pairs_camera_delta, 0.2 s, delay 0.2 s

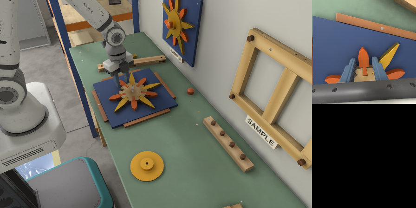R -141 -92 959, 4 69 72, 72 -52 46, 35. Camera 639, 0 -71 -70

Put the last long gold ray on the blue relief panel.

position x=+3 y=-43 z=-2 rotation rx=-0.1 ry=-7.0 rz=-6.4
